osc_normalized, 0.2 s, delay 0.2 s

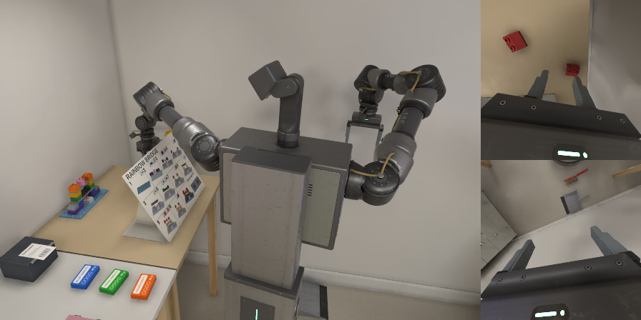R 563 -205 277, 0 0 -100, 0 100 0, 110. L 387 744 75, -5 -4 -100, 98 -20 -4, 48. Base. Camera -829 -187 833, 84 32 -45, 36 -93 1

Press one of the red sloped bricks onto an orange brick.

[0.000, 0.000, 0.000, 0.000, 0.000, 0.000, -1.00, 0.018, -0.004, -0.026, 0.005, 0.002, 0.018, 0.14, 0.000, 0.000, 0.000]
